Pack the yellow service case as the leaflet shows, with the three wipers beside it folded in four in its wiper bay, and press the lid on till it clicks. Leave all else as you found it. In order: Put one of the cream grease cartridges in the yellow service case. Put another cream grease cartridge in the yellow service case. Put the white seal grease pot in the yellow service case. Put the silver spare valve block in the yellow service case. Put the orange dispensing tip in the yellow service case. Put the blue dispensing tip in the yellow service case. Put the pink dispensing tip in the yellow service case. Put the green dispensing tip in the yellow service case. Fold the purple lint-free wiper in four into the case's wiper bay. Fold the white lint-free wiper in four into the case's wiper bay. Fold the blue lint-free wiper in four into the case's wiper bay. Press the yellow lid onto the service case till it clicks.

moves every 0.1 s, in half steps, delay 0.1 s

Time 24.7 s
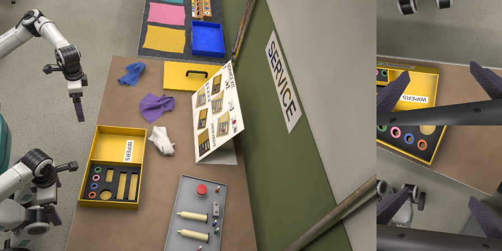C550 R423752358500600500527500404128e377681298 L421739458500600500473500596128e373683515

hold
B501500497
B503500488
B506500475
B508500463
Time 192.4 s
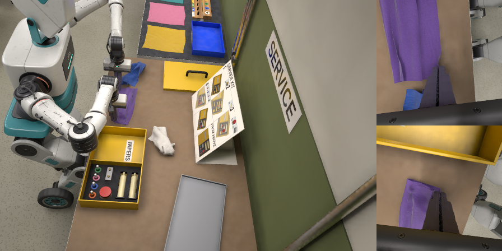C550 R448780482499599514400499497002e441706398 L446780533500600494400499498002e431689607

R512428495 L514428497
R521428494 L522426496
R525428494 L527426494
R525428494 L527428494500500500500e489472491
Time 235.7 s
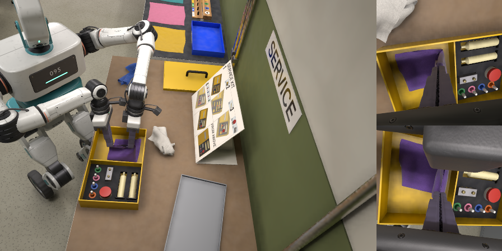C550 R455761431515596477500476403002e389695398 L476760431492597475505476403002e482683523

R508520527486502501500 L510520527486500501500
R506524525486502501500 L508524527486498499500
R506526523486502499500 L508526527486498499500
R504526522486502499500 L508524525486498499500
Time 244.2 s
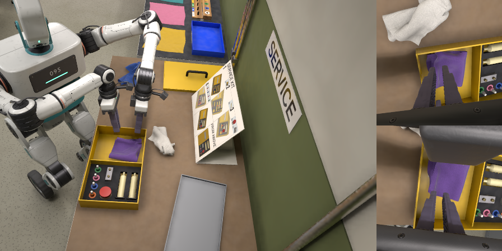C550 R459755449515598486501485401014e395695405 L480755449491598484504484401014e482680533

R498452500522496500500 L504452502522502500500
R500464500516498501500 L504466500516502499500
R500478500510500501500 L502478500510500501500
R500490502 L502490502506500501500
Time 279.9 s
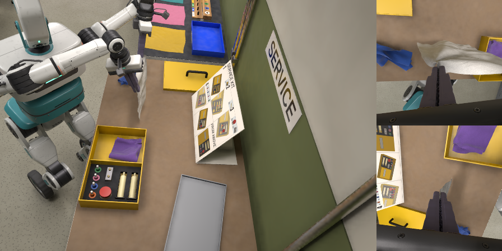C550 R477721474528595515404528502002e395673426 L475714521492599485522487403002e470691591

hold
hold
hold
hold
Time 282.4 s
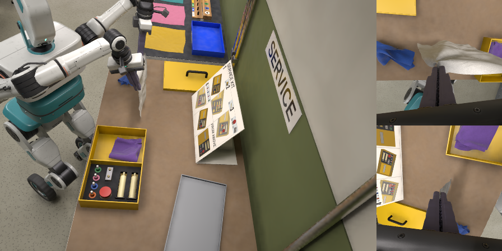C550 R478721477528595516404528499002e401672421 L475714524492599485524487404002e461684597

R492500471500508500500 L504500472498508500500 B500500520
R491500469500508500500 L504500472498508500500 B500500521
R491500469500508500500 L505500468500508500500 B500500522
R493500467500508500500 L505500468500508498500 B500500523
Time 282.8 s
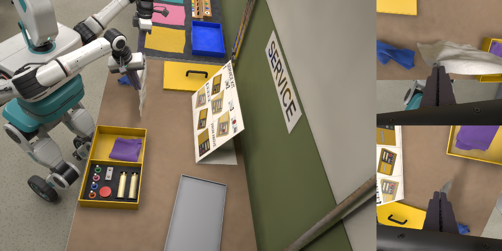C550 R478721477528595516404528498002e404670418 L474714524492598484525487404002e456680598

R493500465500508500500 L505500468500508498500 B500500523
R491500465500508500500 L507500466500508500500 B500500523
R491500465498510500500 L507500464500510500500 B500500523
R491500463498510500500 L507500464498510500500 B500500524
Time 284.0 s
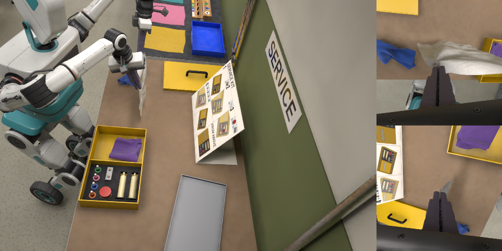C550 R478720478528595516404528498002e413670410 L474714525493599485525487404002e443670598

R489500461500510500500 L507500462500510500500 B500500525
R489500461500510500500e478494476 L507500460500510500500 B500500524
R489500461498510500500 L505500462500510500500 B500500523
R491500461498510500500 L505500464500510500500 B500500523
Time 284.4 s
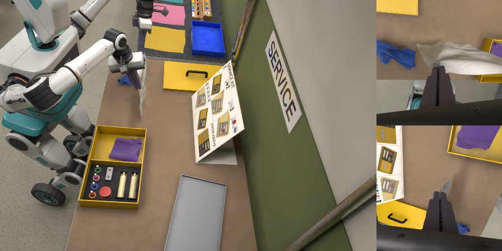C550 R478720478528595516404529498002e415669407 L474714525492599485525487404002e440668596

R491500463500508500500 L507500464500508500500 B500500523
R491500465500508502500 L507500464500508500500 B500500523
R491500465500508502500 L505500466498510498500 B500500522
R491500465500508500500 L505500466498510498500 B500500521
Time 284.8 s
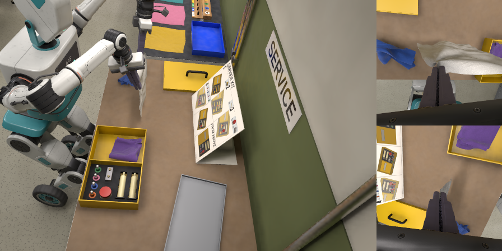C550 R478720478527595516404528497002e419670405 L474714525492599485525487404002e437667594

R491500465500510500500 L507500466500508500500 B500500520
R491500467500510500500 L507500466500508500500 B500500520
R493500469500508500500 L505500470500508500500 B500500519
R493500469500508500500 L504500472500508500500e509492471 B500500518
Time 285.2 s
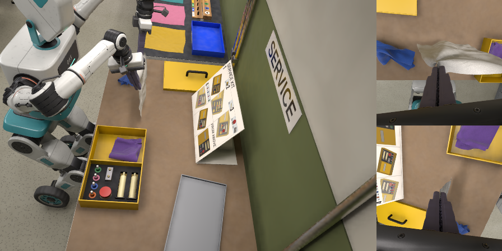C550 R478720477528595516404528498002e421670404 L474714524493599484525487404002e436667593

R493500469500508500500 L505500470500508500500 B500500517
R492500471500506500500 L504500472500506500500 B500500516
R494500473498506500500 L504500474500506500500 B500500515
R494500475498506500500e483496484 L504500476500508500500 B500500514
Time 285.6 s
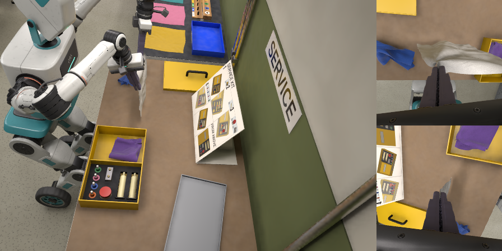C550 R478720477528595516404528499002e423672402 L474714524492599485524487404002e433666590

R494500477500506500500 L504500476500506500500 B500500513
R494500477500506500500 L504500478500506500500 B500500512
R494500479500506500500 L504500480500506500500 B500500511
R496498482500504500500 L504500482500504500500 B500500510
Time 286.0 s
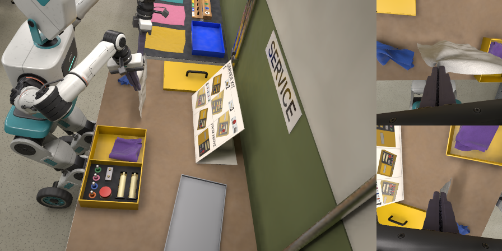C550 R478721476528595515404529499002e424672400 L475714523492599485523487404002e432666588

R495498484500504500500 L501500484500504500500 B500500509
R495500484500504500500 L501500484500504500500 B500500507
R495502486 L503500486498504500500 B500500506
R497500488500502500500 L503500488 B500500505
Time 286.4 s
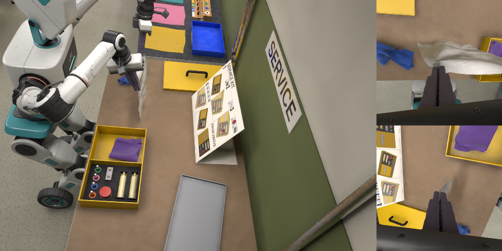C550 R477720475528595515404529500002e425672399 L475714522492599485523487404002e431666586

R499500492500504500500 L501500490500502500500 B500500504
R499500492 L501500492
R499500492 L501500494500502498500
R499500494 L502500496
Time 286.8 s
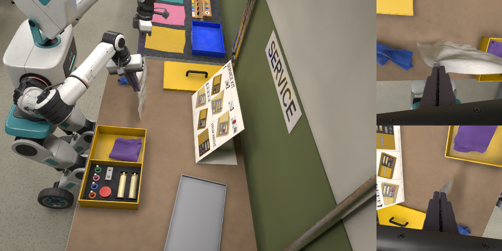C550 R477720474528595515404529501002e425673398 L475714521492598485522487403002e431666585

R498500498 L500500498500502500500
L500500498
R500500500500502500500
hold
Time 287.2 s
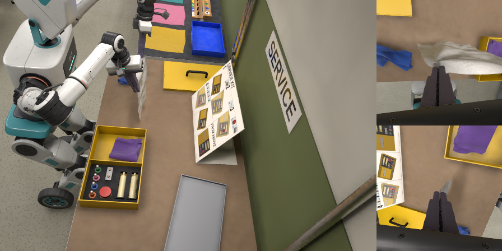C550 R477720473528595515404529501002e425673398 L475714521492598485521487403002e431666585

hold
hold
R506500503 L506502503500502500500
R514500505 L512504505500504500500
R523500508 L523510510502508502500
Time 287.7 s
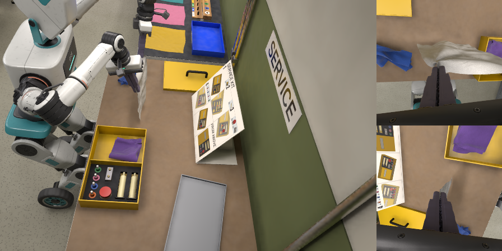C550 R478720474529595515404529502002e425673399 L476714521492598485520487403002e432667585

R533500509 L531514513502510502500
R539500511 L537516515502512502500
R541500514498500498500 L539516517504512502500
R539502511 L537518515504512502500
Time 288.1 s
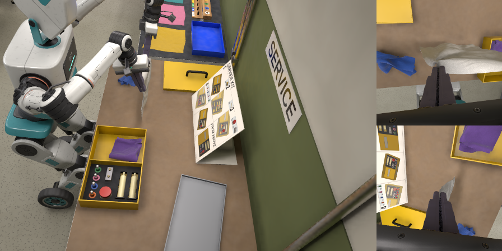C550 R485720476528595515404528502002e430673403 L483717524489598487513488402002e437671580

R539506509 L537520513502508500500
R538510505 L538522507500504498500
R536514503 L536526503500502496500
R534518499 L534528501
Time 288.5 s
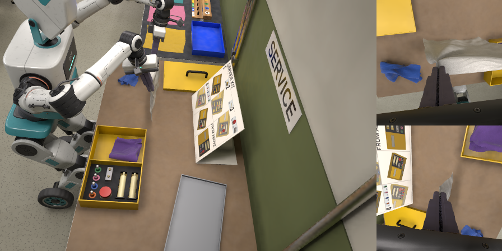C550 R493722478529595514404529502002e434674407 L491722526488599488508489401002e441675576

R530520501 L530530501502500496500
R516524501e506504503 L516534501502500498500
R498530500500500500500e499504494 L498536502500500502500
R482532498 L484534501
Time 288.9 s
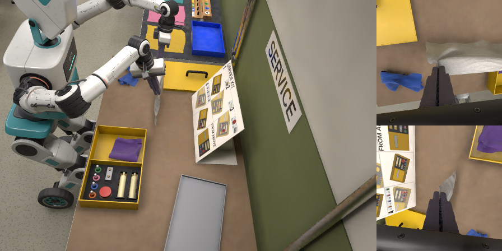C550 R498727478529595514404529502002e435676408 L495729526489599489507490401002e443678576

R476534498 L476534500500500504500
R470530497500500502500 L470532501
R466528497500500504500 L466530499
R464528499500500504500 L464526499
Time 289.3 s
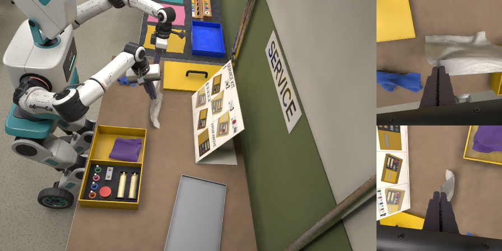C550 R493734478528595514404528502002e434677404 L490736526487599489508490401002e442679583

R464528497500500504500 L464526501
R464528497500498504500 L464528501
R464528499500498504500 L464528499e488494523
R464528499500500504500 L466528499
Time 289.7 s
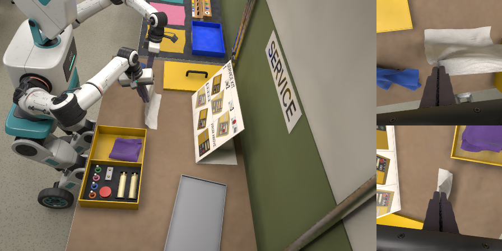C550 R486739477526596514403526501002e433679402 L483741525487599489508489401002e440679588

R464526499500500504500 L466526499
R466528499500500504500 L466528501
R466530497500498504500e495504490 L466528501
R466532497499498506500e495504492 L466530499
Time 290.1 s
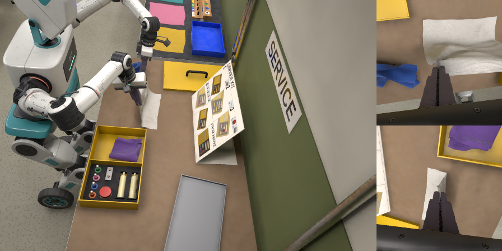C550 R478746477524596514403524501002e432680399 L475748525487599489508490401002e438678592

R468530497501500506500e497508492 L466530499
R468530499501500506500e499510492 L468530499
R466530499499498506500e501508494 L468530499
R466532499499498506500e501508494 L468532501
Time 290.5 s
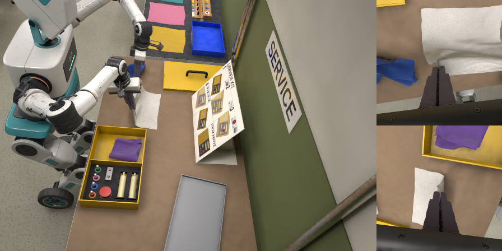C550 R470753477519597514402519500002e431682397 L467755525487599489508490401002e437679596

R468532499499500506500 L466530501
R468532497499500506500 L466530499
R466530497499498506500 L468530499
R466530497499498506500 L468530499
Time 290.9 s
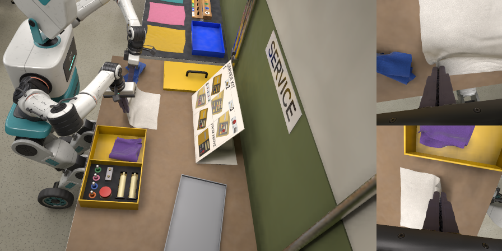C550 R463760477515598514401515500002e432684396 L460762525487599489508490401002e436680599

R468532499499500506500 L466530499500500498500
R468532499499500506500 L468530499
R466532499499498506500 L468528499500500498500
R466532499501498506500 L468530499
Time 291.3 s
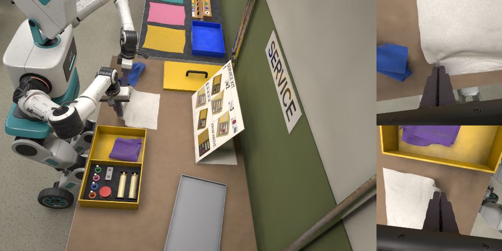C550 R457766477511598514401512499002e432686396 L454767525488599489508489401002e436681600

R468530497501500506500 L468530499500500498500
R468530497499500508500e504506500 L468530499
R468532499499498508500e506504505 L468528499500502496500
R470532499499498508500 L468528501500502496500
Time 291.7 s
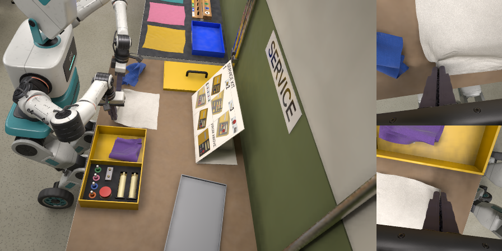C550 R449774476506599514400506499002e434688395 L446775524490599489508489401002e436681600

R474528498499498508500 L470526499501500494500
R482522498499500508500 L478520500
R488514499 L486512501502500498500
R494506499500500502500 Le501492492
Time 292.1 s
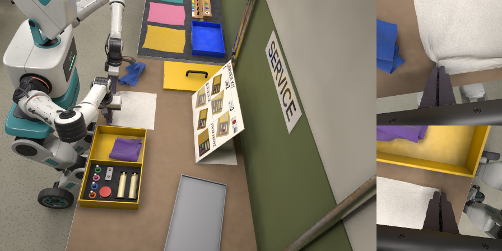C550 R444780476500599514400501498002e435691396 L440780524493599489507489401002e436681599

L498502500
R500500500
hold
hold
